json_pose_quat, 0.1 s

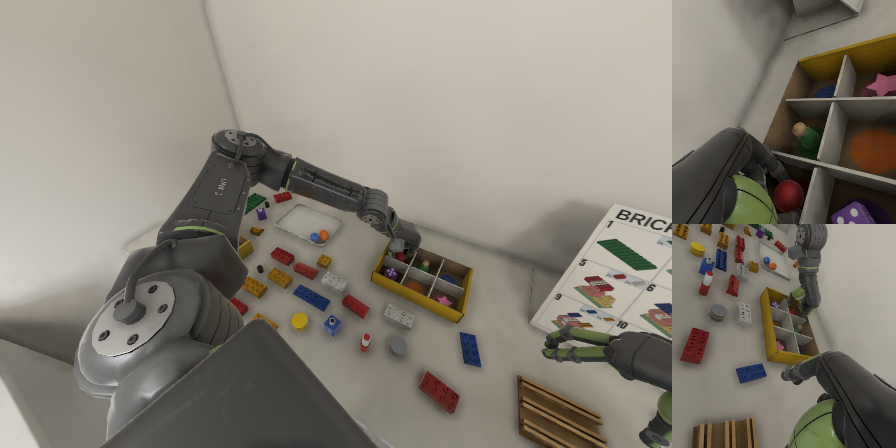R 383 -165 150, 0 1 -100, 35 94 1, 96, tips 15 -12 123, 23 101 126, 6 106 125, -10 41 66, -21 39 60. L 509 194 21, 1 0 -100, -83 55 0, 16, tips 15 -24 124, 15 -65 125, 7 -45 63, -10 -42 56, -22 -42 51. Base. Head 43 43. Camera 82 55 535, 54 49 -69, 68 -74 0
{"right": {"position": [0.383, -0.165, 0.150], "rotation": [0.001, 0.179, 0.984, 0.007], "gripper": 0.096, "thumb": [0.015, -0.012, 0.123], "index": [0.023, 0.101, 0.126], "middle": [0.006, 0.106, 0.125], "ring": [-0.010, 0.041, 0.066], "little": [-0.021, 0.039, 0.060]}, "left": {"position": [0.509, 0.194, 0.021], "rotation": [0.003, -0.474, 0.881, 0.001], "gripper": 0.016, "thumb": [0.015, -0.024, 0.124], "index": [0.015, -0.065, 0.125], "middle": [0.007, -0.045, 0.063], "ring": [-0.010, -0.042, 0.056], "little": [-0.022, -0.042, 0.051]}, "base": [0.000, 0.000, 0.000], "head": [0.744, 0.755]}

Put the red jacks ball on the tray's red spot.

{"right": {"index": [0.024, 0.106, 0.124], "ring": [-0.010, 0.041, 0.065]}, "left": {"rotation": [-0.001, -0.474, 0.880, 0.002], "gripper": 0.002, "thumb": [0.015, -0.025, 0.124], "ring": [-0.011, -0.042, 0.056], "little": [-0.021, -0.042, 0.051]}, "head": [0.743, 0.755]}
